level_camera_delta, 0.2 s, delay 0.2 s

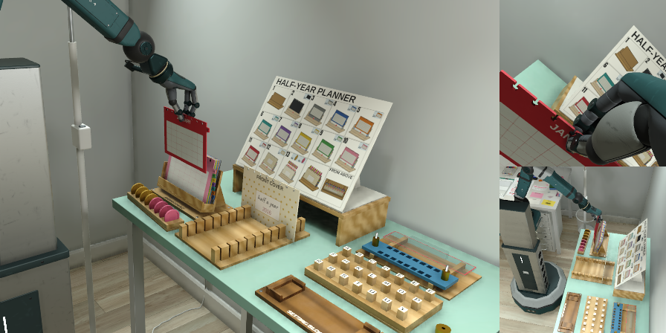R -166 337 1302, 7 99 8, 78 -11 62, 0, tips 15 42 124, 21 53 125, 5 54 124. Base. Camera 603, 2 34 94, 100 -5 0

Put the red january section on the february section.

R495570503503500499500t505535480i498476487m500487492
